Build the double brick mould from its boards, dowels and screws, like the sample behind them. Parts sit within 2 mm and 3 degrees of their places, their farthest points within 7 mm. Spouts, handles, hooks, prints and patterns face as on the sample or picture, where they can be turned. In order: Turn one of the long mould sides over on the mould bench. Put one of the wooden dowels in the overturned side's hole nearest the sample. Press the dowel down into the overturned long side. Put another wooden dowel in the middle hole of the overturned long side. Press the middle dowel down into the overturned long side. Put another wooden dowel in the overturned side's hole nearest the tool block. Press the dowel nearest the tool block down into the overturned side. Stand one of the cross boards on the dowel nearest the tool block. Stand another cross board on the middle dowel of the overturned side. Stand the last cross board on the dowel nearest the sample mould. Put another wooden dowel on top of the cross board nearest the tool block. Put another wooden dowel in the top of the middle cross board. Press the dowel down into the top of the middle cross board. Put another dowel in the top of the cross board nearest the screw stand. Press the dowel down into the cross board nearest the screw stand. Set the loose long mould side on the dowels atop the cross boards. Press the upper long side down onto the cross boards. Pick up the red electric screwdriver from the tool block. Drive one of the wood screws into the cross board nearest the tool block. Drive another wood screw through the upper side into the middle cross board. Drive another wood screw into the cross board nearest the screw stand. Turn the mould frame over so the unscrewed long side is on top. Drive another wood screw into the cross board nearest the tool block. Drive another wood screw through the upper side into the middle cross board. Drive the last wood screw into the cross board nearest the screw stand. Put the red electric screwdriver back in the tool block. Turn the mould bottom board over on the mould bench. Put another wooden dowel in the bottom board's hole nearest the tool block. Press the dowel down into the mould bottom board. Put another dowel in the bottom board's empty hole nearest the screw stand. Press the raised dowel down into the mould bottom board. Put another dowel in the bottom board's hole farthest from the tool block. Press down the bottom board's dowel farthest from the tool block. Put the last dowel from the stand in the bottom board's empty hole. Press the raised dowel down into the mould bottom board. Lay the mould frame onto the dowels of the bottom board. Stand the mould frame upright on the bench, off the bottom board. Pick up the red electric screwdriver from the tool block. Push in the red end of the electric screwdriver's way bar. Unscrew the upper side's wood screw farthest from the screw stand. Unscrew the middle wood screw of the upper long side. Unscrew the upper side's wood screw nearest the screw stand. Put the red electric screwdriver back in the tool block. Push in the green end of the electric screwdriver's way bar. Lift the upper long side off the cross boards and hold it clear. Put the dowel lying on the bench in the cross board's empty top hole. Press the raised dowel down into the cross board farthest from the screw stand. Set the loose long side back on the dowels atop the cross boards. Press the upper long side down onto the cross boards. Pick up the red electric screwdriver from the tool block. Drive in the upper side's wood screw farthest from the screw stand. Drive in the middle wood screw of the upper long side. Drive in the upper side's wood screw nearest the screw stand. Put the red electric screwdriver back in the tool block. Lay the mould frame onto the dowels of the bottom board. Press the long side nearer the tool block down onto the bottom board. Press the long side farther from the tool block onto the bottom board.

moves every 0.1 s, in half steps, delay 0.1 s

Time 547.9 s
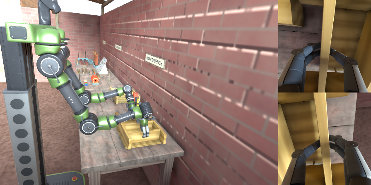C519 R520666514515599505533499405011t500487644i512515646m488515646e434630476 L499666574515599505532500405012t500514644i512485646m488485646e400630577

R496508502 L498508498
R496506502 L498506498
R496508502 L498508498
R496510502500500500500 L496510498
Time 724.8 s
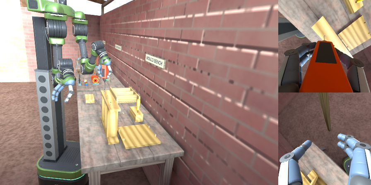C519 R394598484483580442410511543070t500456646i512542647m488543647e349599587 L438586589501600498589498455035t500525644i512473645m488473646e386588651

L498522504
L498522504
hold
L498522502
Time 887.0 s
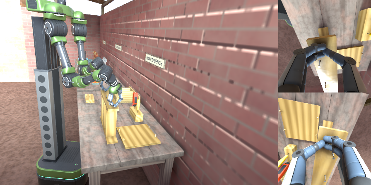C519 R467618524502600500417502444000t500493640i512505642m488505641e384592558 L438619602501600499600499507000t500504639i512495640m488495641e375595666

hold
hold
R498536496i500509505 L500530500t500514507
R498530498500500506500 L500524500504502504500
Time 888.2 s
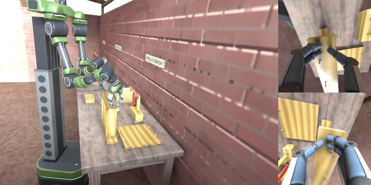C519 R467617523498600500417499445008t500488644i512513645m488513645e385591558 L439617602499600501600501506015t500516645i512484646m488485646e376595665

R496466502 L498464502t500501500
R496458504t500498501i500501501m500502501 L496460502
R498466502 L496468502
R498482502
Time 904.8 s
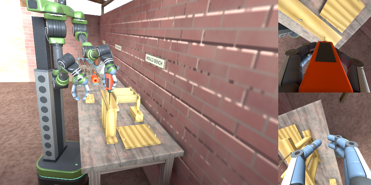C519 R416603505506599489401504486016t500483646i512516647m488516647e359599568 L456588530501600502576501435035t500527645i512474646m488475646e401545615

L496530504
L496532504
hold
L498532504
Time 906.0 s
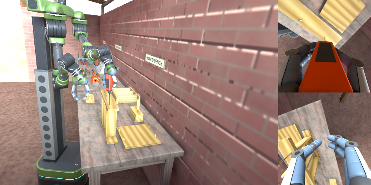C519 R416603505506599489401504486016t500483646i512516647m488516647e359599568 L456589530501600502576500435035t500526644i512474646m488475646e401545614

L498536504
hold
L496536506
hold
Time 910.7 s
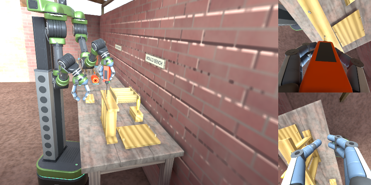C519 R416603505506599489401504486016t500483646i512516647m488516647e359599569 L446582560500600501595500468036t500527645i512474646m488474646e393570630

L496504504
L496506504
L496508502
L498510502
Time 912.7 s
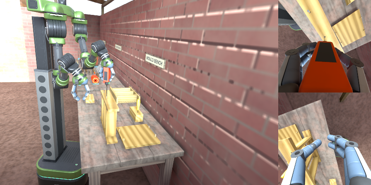C519 R416603505506599489401504486016t500483646i512516647m488516647e359599569 L446584560501600501595500468035t500527644i512474646m488474646e392571631

L498522502
L498524502
hold
L498524504
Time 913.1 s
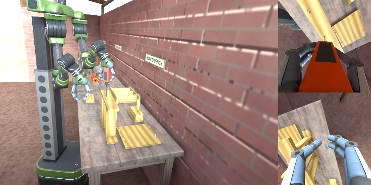C519 R416603505506599489401504486016t500483646i512516647m488516647e359599568 L446585560501600501595500468035t500526644i512474646m488474646e392571631

hold
L498524504
hold
L498524504
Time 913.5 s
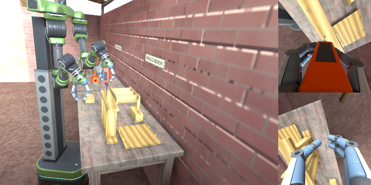C519 R416603505506599489401504486016t500483646i512516647m488516647e359599568 L446585560501600501595500469035t500526644i512474646m488474646e392571631

hold
L498524504
hold
L498524502
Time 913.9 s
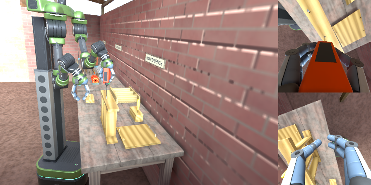C519 R416603505506599489401504486016t500483646i512516647m488516647e359599568 L446585560501600501595500469035t500526644i512474646m488474646e392572631

hold
hold
L498524504
hold
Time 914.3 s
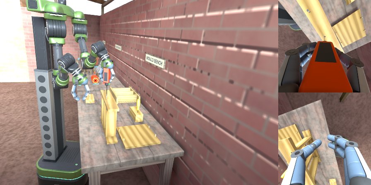C519 R416603505506599489401504486016t500483646i512516647m488516647e359599568 L446586560501600501595500469035t500526644i512474646m488474646e392572631

L498524504
hold
hold
L498524504
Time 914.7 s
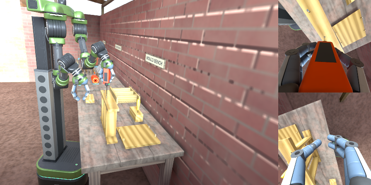C519 R416603505506599489401504486016t500483646i512516647m488516647e359599568 L446586560501600501595500469035t500526644i512474646m488474646e392572631

hold
hold
hold
hold
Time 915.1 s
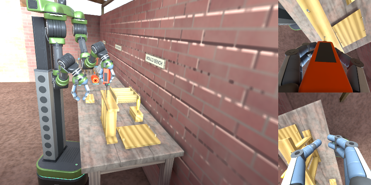C519 R416603505506599489401504486016t500483646i512516647m488516647e359599568 L446587560501600501595500469035t500526644i512474646m488474646e392572631

hold
hold
L498522502
L498524502
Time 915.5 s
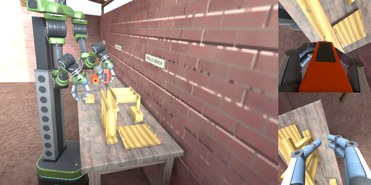C519 R416603505506599489401504486016t500483646i512516647m488516647e359599568 L446587560500600501595500469035t500526644i512474646m488474646e392572631

L498526502
hold
L498526504
hold
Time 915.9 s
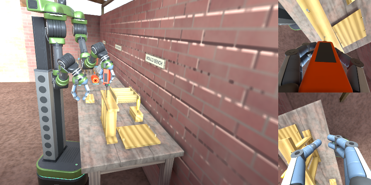C519 R416603505506599489401504486016t500483646i512516647m488516647e359599568 L446587560501600501595500469035t500526644i512474646m488474646e392572631

L498526504
hold
L498526504
hold
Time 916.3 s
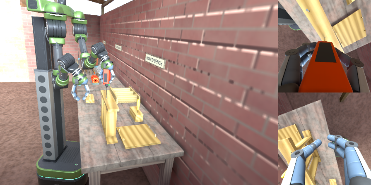C519 R416603505506599489401504486016t500483646i512516647m488516647e359599568 L446588560501600501595500469035t500526644i512474646m488474646e392572632

L498526502
L498526502
L498526502
L498526504
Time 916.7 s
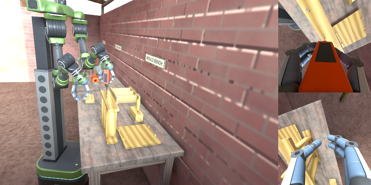C519 R416603505506599489401504486016t500483646i512516647m488516647e359599568 L446588560501600501595500469035t500526644i512474646m488474646e392572632

L498528504
hold
hold
L498528504
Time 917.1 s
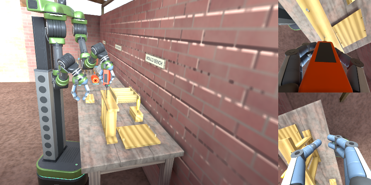C519 R416603505506599489401504486016t500483646i512516647m488516647e359599568 L446588560501600501595500469035t500526644i512474646m488474646e392573632

hold
L498528502
hold
L498528504
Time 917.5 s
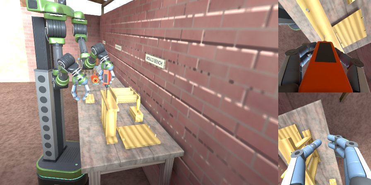C519 R416603505506599489401504486016t500483646i512516647m488516647e359599568 L446589560501600501595500469035t500526644i512474646m488474646e392573632

L498528504
L498528504
L498528504
L498530504
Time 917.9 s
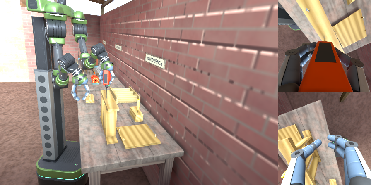C519 R416603505506599489401504486016t500483646i512516647m488516647e359599568 L446589560501600501595500469035t500526644i512474646m488474646e392573632

hold
hold
L498530504
hold
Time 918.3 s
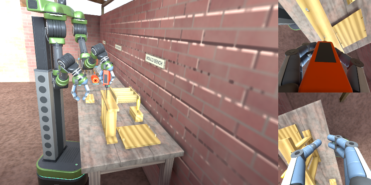C519 R416603505506599489401504486016t500483646i512516647m488516647e359599568 L446589560501600501595500469035t500526644i512474646m488474646e392573632

L498530504
hold
L498530504
L498532502
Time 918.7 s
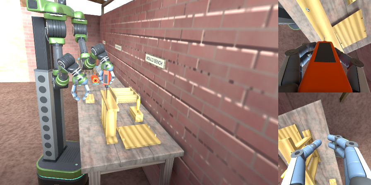C519 R416603505506599489401504486016t500483646i512516647m488516647e359599568 L446590560501600501596500470035t500526644i512473646m488475646e391573632

hold
hold
L498522504
L498510504
L498494504
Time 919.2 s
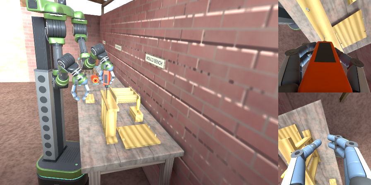C519 R416603505506599489401505486016t500483646i512516647m488516647e359599568 L446590560501600501596500471035t500526644i512473646m488475646e392573632

L498474504
L498450504
L496430504
L494442504
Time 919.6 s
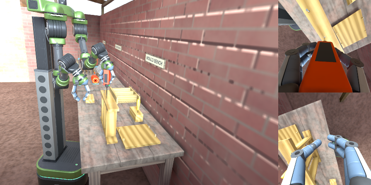C519 R416603504506599489401504486016t500483646i512516647m488516647e359599568 L447587560500600501595501469035t500526644i512474646m488474646e392572631

L494468504500502498500
hold
hold
hold
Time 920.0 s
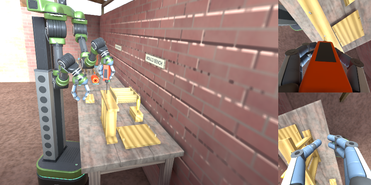C519 R416603505506599489401504486016t500483646i512516647m488516647e359599568 L446580561501600501595500468035t500526644i512474646m488474646e393570629

hold
L498496502
L498498502
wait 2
L488474531500502500500
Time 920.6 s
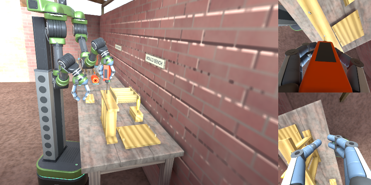C519 R416603505506599489401504486016t500483646i512516647m488516647e359599568 L446580560501600501595500468035t500526644i512474646m488474646e393570629

L478454561500506500500
L468452598500512500500
L459468619500514502500
L457482627500516502500
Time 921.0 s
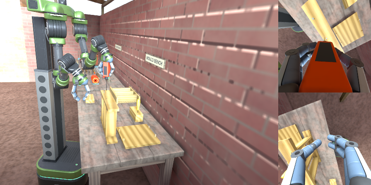C519 R416603504506599489401504486016t500483646i512516647m488516647e359599569 L444575568501600501594499465035t500526644i512474646m488474646e392573633

L461492618500514502500
L471514588
L481532553502506502500
L489532525
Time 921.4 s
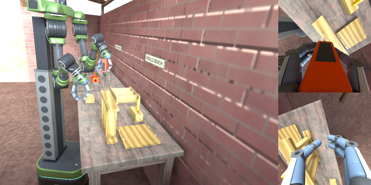C519 R416603505506599489401504486016t500483646i512516647m488516647e359599568 L437574589500600500590500457035t500526644i512474646m488474646e388583645

hold
hold
hold
hold
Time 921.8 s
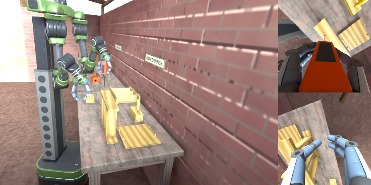C519 R416603504506599489401504486016t500483646i512516647m488516647e359599568 L437578591500600501590501456035t500526644i512474646m488474646e388585647

L496504504500500498500
L496512504
L496516502
L498514502
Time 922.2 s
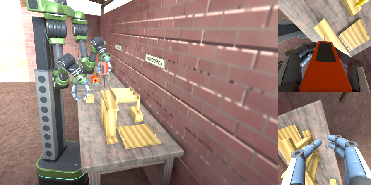C519 R416603505506599489401504486016t500483646i512516647m488516647e359599568 L436580591501600501590500456035t500526644i512474646m488474646e387585648

L498512502
L498510502
L498508502
L498506502
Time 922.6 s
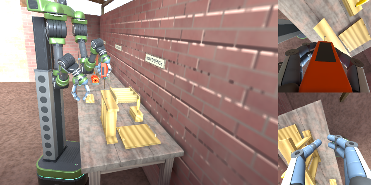C519 R416603505506599489401504486016t500483646i512516647m488516647e359599568 L437582591501600501590500456035t500526644i512474646m488474646e386586649

L498506502
L496506504
L496508504
L496512502
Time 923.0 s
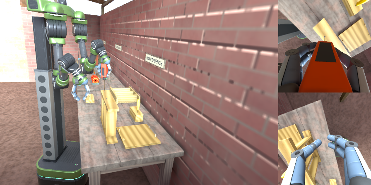C519 R416603505506599489401504486016t500483646i512516647m488516647e359599568 L437583591501600501590500456035t500526644i512474646m488474646e385587650

L498512502
hold
hold
L498502504
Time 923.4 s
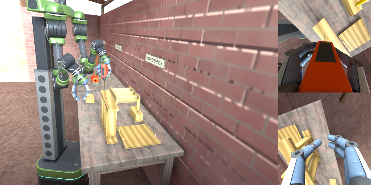C519 R416603505506599489401504486016t500483646i512516647m488516647e359599568 L437584591501600501590499456035t500526644i512474646m488474646e385587650

L498494504
L496482504
L496476504
L496478504
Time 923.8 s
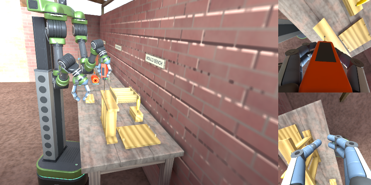C519 R416603504506599489401504486016t500483646i512516647m488516647e359599568 L437583591500600501590500456035t500526644i512474646m488474646e385587650

hold
hold
hold
hold
L498500500498500500500
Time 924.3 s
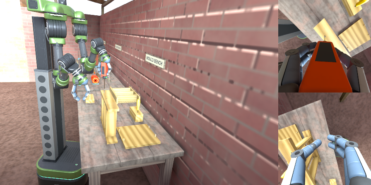C519 R416603505506599489401504486016t500483646i512516647m488516647e359599568 L437581591501600501590500456035t500526644i512474646m488474646e386586649

L498502498
L498502498
L498502500
hold
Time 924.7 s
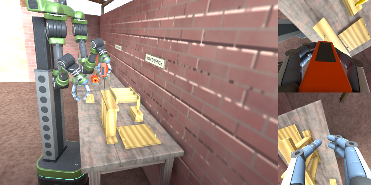C519 R416603505506599489401504486016t500483646i512516647m488516647e359599568 L437582590500600501590500456035t500526644i512474646m488474646e386586649

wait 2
L498498504
L498502504
L498504504
L498504504
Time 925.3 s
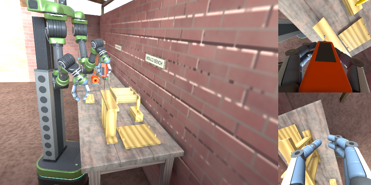C519 R416603505506599489401504486016t500483646i512516647m488516647e359599568 L437583590500600501590500456035t500526644i512474646m488474646e386587650

L498504502
L496504502
L496508502
L498508502
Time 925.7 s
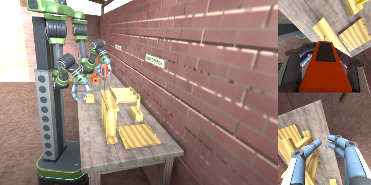C519 R416603505506599489401504486016t500483646i512516647m488516647e359599568 L437584590500600501590500456035t500526644i512474646m488474646e385587650

hold
hold
hold
hold
